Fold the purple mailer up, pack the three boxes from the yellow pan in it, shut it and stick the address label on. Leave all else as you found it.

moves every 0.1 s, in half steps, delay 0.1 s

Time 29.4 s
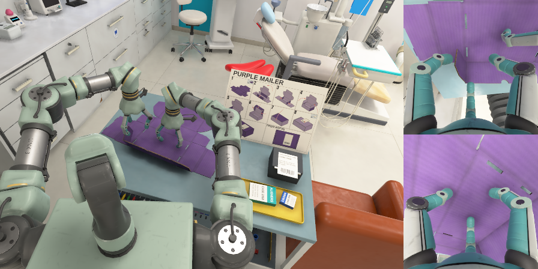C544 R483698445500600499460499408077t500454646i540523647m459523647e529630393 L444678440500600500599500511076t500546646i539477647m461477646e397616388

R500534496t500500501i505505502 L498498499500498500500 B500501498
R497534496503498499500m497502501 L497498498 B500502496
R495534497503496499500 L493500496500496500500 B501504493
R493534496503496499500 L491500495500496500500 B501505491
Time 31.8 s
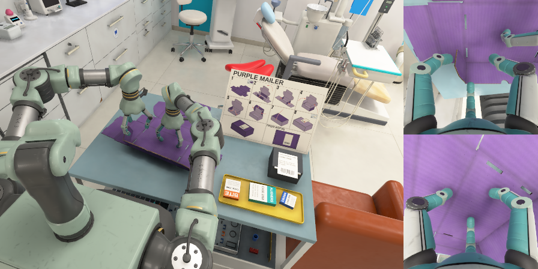C544 R483698445500600500459499409077t500454647i540523646m459523646e514631382 L445678440500600500599500511076t500546646i539477647m461477646e381616411

R481534496501490498500m501499502 L481500489500490500500 B501510481
R481534496501492498500 L485500489500492500500 B501510482
R484534496500494500500t500500499 L485500489500492500500 B501509484
R487534495500494500500m502499501 L486498492500494500500 B501507486
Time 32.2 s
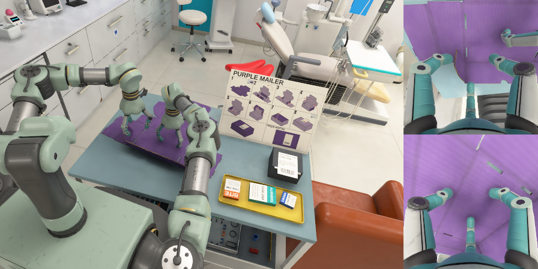C544 R483698445499600500459499409077t500454647i540523646m460523647e511631381 L445678440500600500599500511076t500546646i539477647m461477646e379616416

R489534496501494498500 L490498494500494500500 B501506489
R493534496 L494498494 B501505491
R496534495503496499500 L494498494 B501504492
R497534496 L495500497499498502500 B500503494
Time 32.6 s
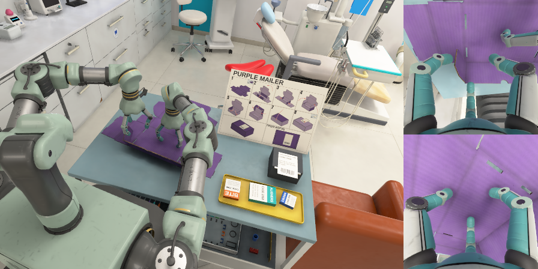C544 R483698445499600499459499409077t500454646i541523646m460523646e509631380 L445678440500600500599500511076t500546646i539477647m461477646e378616418

hold
hold
Rt500500501
Ri504505503
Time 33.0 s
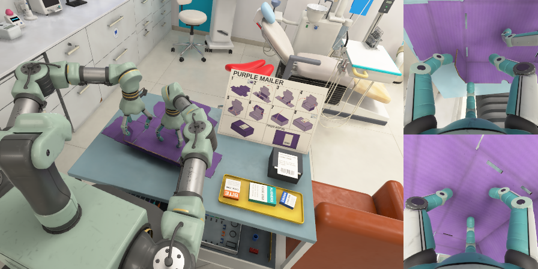C544 R483698445499600499459499409077t500454646i540523646m459523646e509631380 L444678440500600500599500511076t500546646i539477647m461477646e378616419

Rm502499501
hold
Rm503499501
Ri504505502
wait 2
R503492499500500500500i503505502 L511500509500486500500
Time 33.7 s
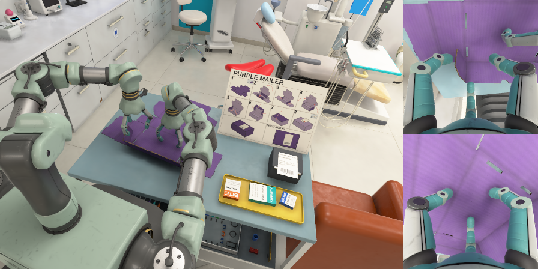C544 R483698445500600499459499409077t500454647i540523647m460523647e509631380 L444678440500600500599500511076t500546646i539477647m461477646e378616418

R501484498 L521500516500470500500
R501478498 L527498522500458500500
R500474496i499498499m500501500 L526494519500456500500
R501470494i497496498m498501499 L523494515502458501500
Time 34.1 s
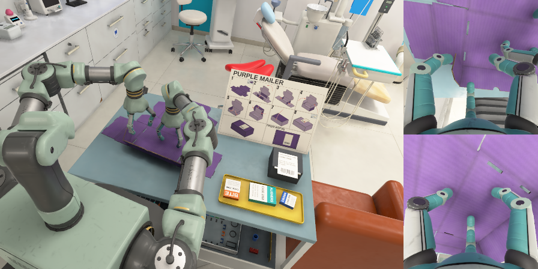C544 R483696446500600499459499409078t500454647i543527648m462522647e509629380 L449679444500600499595501532076t500546646i539477647m461477646e383616419

R499472493 L522496517502458501500
R501474494 L523498520502458501500
R500476496 L527500522501458498500
R502476497 L527500522501458498500
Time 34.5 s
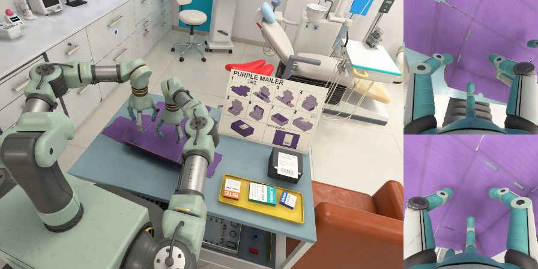C544 R483691445500600499459499409076t500454647i540523647m460523647e509626380 L453679448500600500583501556076t500546646i539477647m461477646e388617420

R500478496 L526498519500458500500
R501476494 L526496519500458500500
R501476494 L526496519502458501500
R501476494 L525498521502458501500
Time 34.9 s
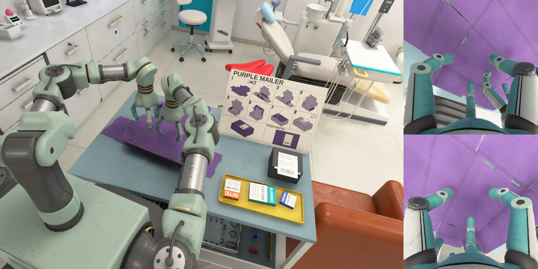C544 R483688445500600499459499409077t500454647i540523647m460523647e509624380 L457679452500600499565501576076t500546646i539477647m461477646e394618420

R501476494 L525500521502458501500
R504474484500496500500 L522506517501462498500
R506466469500492500500 L521518516503466499500
R509454439499484502500m497506500 L514544512m498510501
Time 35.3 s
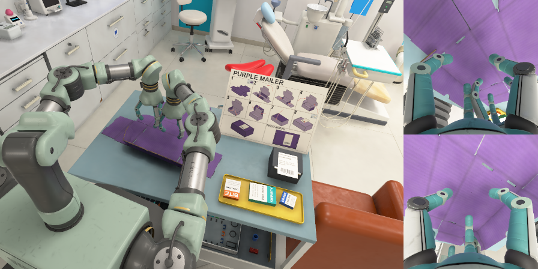C544 R485684444501600499460500409071t500454647i540523647m464513647e511621379 L461679455501600499545501589082t500546646i539477647m459462645e399620421

R513440411501474503500m495513500 L506570510503488502500m501518502
R516428390502466505500m493520500 L498592512m506527504
R519428384505462507500m488523500 L501592507m508531503
R547464391503472504500m497504500 L504556497m503506500
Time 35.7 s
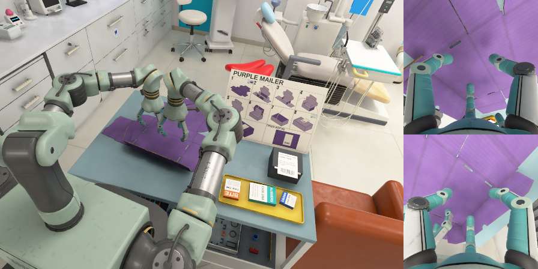C544 R488674428501600500474500403078t500454647i540523647m459526647e529611371 L462692457501600499542500591075t500546646i539477647m460481647e400628422

R556488392501478503500m500498500 L502532497m500497500
R560502392499480502500m502496500 L499518497m499494500
R559506393500482500500 L497516496
R553510406500484500500 L497514496
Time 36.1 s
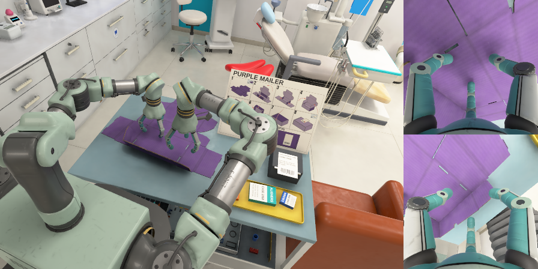C544 R499673409500600501487501401077t500454647i540523647m459524647e548608359 L462698457500600500541500591075t500546646i539477647m461478647e401632422

R542512420498488499500 L499514497
R529518443497492501500 L499518497
R519520465497494501500 L498524499m499499500
R509518484 L498526499
